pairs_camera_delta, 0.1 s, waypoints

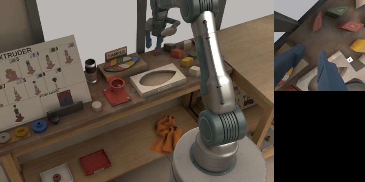R 100 -209 1608, -1 72 69, 88 34 -34, 36. Base. Camera 1049, 2 -72 -69

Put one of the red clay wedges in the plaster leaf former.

position x=+5 y=-7 z=+9 rotation rx=-0.9 ry=-0.2 rz=+0.2 | base forward=+1 left=+0 turn_left=+0.0
